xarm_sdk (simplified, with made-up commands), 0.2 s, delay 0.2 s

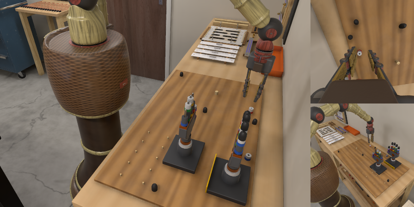R 758 150 127, -1 -1 -100, -100 9 1, 34. Base. Camera 783 -794 693, -37 72 -58, 89 46 0
arm.set_servo_cartesian([757.8, 149.6, 127.0, 179.5, -0.4, -95.0])
arm.set_gripper_position(222)
base.move(0.0, 0.0, 0.0)

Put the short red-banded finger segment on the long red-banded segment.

arm.set_servo_cartesian([772.9, 182.6, 76.7, 180.0, 0.0, -95.0])
base.move(-0.1, 0.0, 0.0)
